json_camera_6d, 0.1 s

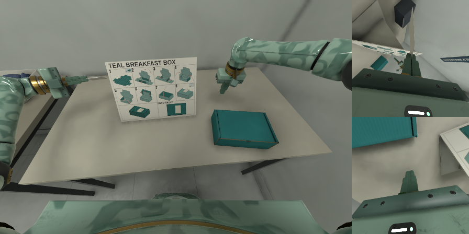R 238 -133 600, -1 49 87, -100 -1 0, 0. L -400 -167 513, 77 -34 53, -9 -89 -45, 0. Base. Head 0 54. Camera 551, 0 -58 -81
{"right": {"position": [0.238, -0.133, 0.600], "rotation": [-0.009, 0.869, -0.494, -1.000, -0.013, -0.004], "gripper": 0.000}, "left": {"position": [-0.400, -0.167, 0.513], "rotation": [-0.626, -0.301, 0.719, -0.088, -0.890, -0.448], "gripper": 0.000}, "base": [0.000, 0.000, 0.000], "head": [-0.001, 0.951]}

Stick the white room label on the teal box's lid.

{"right": {"position": [0.238, -0.133, 0.600], "rotation": [-0.010, 0.869, -0.494, -1.000, -0.014, -0.005], "gripper": 0.000}, "left": {"position": [-0.400, -0.167, 0.513], "rotation": [-0.626, -0.301, 0.719, -0.087, -0.890, -0.448], "gripper": 0.000}, "base": [-0.018, -0.044, 0.053], "head": [0.000, 0.951]}
